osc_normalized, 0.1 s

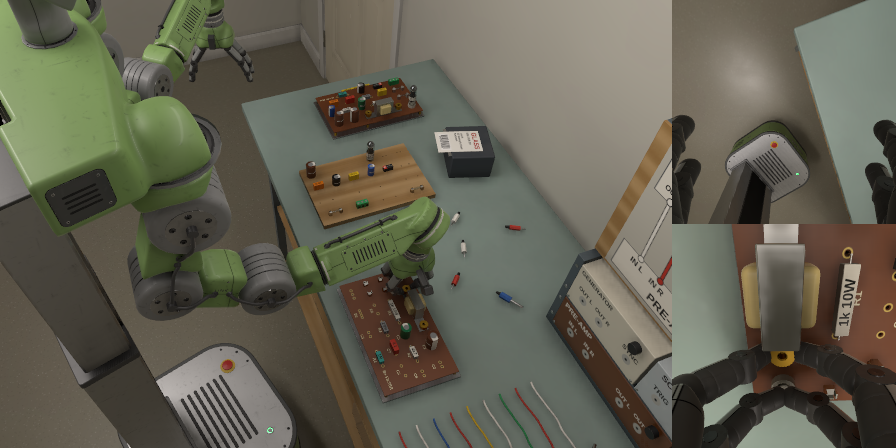R 475 -259 46, 4 16 -99, -96 28 0, 11, tips 18 -14 146, 18 13 146, -18 5 143, -18 -5 144. L 441 447 191, 0 0 -100, 80 -60 0, 126, tips 18 74 147, 18 -74 147, -18 -74 147, -18 74 147. Base. Camera -60 -759 1124, 37 52 -77, 81 -59 -1

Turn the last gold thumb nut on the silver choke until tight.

[0.013, -0.011, 0.000, 0.001, 0.001, -0.300, 0.99, -0.001, -0.043, 0.020, 0.000, 0.061, 0.036, 0.000, 0.044, 0.030, 0.000, -0.045, 0.030, 0.000, 0.000, 0.000, 0.000, 0.000, 0.000, -1.00, 0.000, 0.000, 0.000, 0.000, 0.000, 0.000, 0.000, 0.000, 0.000, 0.000, 0.000, 0.000, 0.000, 0.000, 0.000]
